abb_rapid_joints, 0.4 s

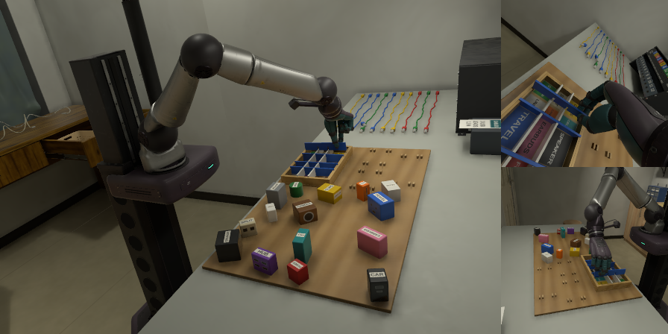R joints 14 52 56 90 -8 36 -66, 505 307 847, 4 4 -100, -4 100 4, 0, tips 15 39 124, 23 54 125, 7 53 125, -10 41 57, -21 39 56. Torso joints 576. Base. Camera 861 -785 1300, -49 77 -40, 87 47 -17
MoveAbsJ [13.9,52.0,55.5,90.2,-7.5,36.2,-66.1], vmax, fine, tool0;
g_MoveTo 0.0;
Set_thumb [15.0,39.5,123.6];
Set_index [23.4,53.9,124.8];
Set_middle [6.7,53.2,125.3];
Set_ring [-9.7,40.9,57.2];
Set_little [-20.6,38.9,56.3];
Set_torso [576.4];
Set_base [0.0,0.0,0.0];

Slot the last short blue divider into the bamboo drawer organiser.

MoveAbsJ [13.9,52.2,55.3,90.9,-7.9,35.0,-66.4], vmax, fine, tool0;
g_MoveTo 0.4;
Set_thumb [16.9,54.5,118.0];
Set_index [22.0,47.4,122.1];
Set_middle [5.8,45.3,121.4];
Set_ring [-9.9,40.6,57.5];
Set_little [-20.0,38.9,56.7];
